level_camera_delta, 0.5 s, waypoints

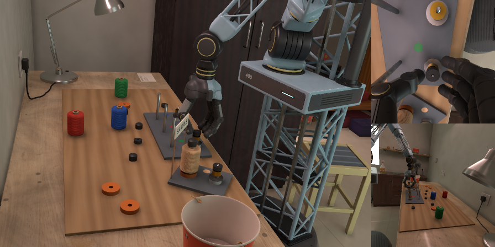R 97 535 1164, -1 100 0, 95 1 31, 31, tips 0 -28 176, 30 22 177, 0 26 178, -30 21 177. Camera 623, 4 41 91, 99 -11 0

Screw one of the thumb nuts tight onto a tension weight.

R501489501500419500501t500500500i500503501m500499500r500504501
